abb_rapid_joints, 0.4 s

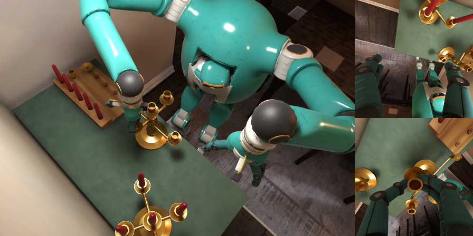R joints 125 57 -104 104 -68 72 33, 464 -130 254, 0 -2 -100, -86 -51 1, 20, tips 0 -18 145, 12 18 147, -12 19 146. L joints 114 63 -61 84 -73 114 -37, 489 208 443, 0 0 -100, 0 -100 0, 126, tips 0 75 145, 12 -74 147, -12 -74 147. Torso joints 458. Base. Camera 746 138 1014, -44 -17 -88, -52 85 10
T_ROB_R: MoveAbsJ [125.0,57.5,-104.0,103.5,-67.5,72.4,32.8], vmax, fine, tool0;
T_ROB_R: g_MoveTo 19.8;
T_ROB_R: Set_thumb [0.0,-18.4,145.4];
T_ROB_R: Set_index [11.5,17.8,147.0];
T_ROB_R: Set_middle [-11.5,19.1,146.4];
T_ROB_L: MoveAbsJ [114.2,62.8,-60.8,84.0,-73.0,114.2,-37.4], vmax, fine, tool0;
T_ROB_L: g_MoveTo 126.1;
T_ROB_L: Set_thumb [0.0,75.1,145.4];
T_ROB_L: Set_index [11.5,-74.1,146.5];
T_ROB_L: Set_middle [-11.5,-74.1,146.5];
Set_torso [458.0];
Set_base [0.0,0.0,0.0];

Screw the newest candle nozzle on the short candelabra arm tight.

T_ROB_R: MoveAbsJ [130.7,56.8,-110.6,103.7,-63.8,68.7,80.8], vmax, fine, tool0;
T_ROB_R: g_MoveTo 4.7;
T_ROB_R: Set_thumb [0.0,-4.1,139.9];
T_ROB_R: Set_index [11.5,6.4,142.9];
T_ROB_R: Set_middle [-11.5,8.9,142.8];
T_ROB_L: MoveAbsJ [114.6,63.0,-60.6,84.1,-72.9,114.4,-37.3], vmax, fine, tool0;
Set_torso [456.0];
Set_base [0.1,-0.1,0.0];
